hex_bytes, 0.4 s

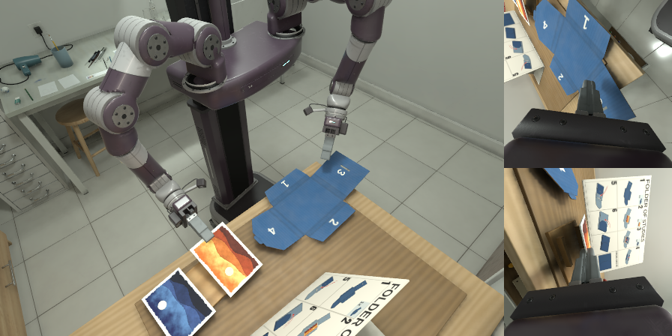R -173 694 387, 67 28 -69, 20 -96 -20, 1. L 190 687 661, -24 75 -62, 28 67 69, 0. Base. Camera 1558, -6 74 67, 100 7 0

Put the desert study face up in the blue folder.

9AD9F683484EA73724FFF800800800800800800FFF800800800
